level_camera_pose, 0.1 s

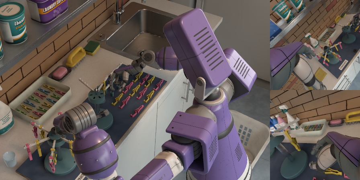R -81 1371 1480, -31 63 -71, -90 6 44, 19, tips 15 30 124, 23 64 125, 6 64 125, -10 40 66. L -197 1028 874, 0 100 0, 62 0 -78, 90, tips 15 6 124, 23 -99 125, 6 -99 125, -10 -40 66. Base. Camera 1477, 1 68 73, 100 -1 0
R480843620469563429410506544019t500500500i500500500m500500500r500500500 L451757469500600500562500422090t500500500i500500500m500500500r500500500 B500500500

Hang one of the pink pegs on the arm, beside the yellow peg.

R482844621474575439411506546019t500501500 Lm500500501
